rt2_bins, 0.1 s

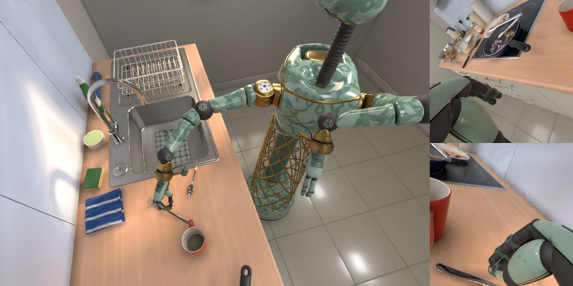R 487 -467 975, 21 33 -92, 90 -44 5, 0, tips 12 36 103, 17 44 104, 4 45 104. L 351 -20 1117, 0 0 -100, -100 0 0, 81, tips 13 10 103, 18 -89 104, 3 -89 105. Camera 691 -212 1771, -54 -16 -83, -22 98 -4

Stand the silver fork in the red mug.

0 128 128 128 128 128 128 255 128 128 128 128 128 128 128 128 128 128 128 128 128 128 128 0 128 128 128 128 128 128 128 128 128
